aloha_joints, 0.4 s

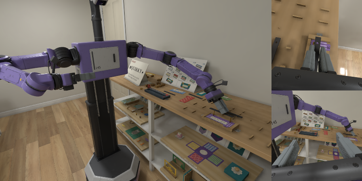R joints 136 89 35 117 150 86 -135, 372 -202 327, -18 98 -7, 95 19 23, 94. L joints 69 52 96 63 60 37 10, 724 425 79, 70 -1 -72, 0 -100 0, 15. Torso joints 827. Base. Camera 1080 -390 505, -79 51 -35, 56 83 -5
[1.200, 0.912, 1.674, 1.096, 1.052, 0.638, 0.177, 0.16, 2.380, 1.555, 0.609, 2.045, 2.621, 1.493, -2.362, 1.00, 0.827, 0.000, 0.000, 0.000]

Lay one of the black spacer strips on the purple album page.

[1.193, 0.887, 1.683, 1.031, 1.111, 0.620, 0.109, 0.00, 2.379, 1.554, 0.609, 2.045, 2.621, 1.493, -2.363, 1.00, 0.827, 0.000, 0.000, 0.000]
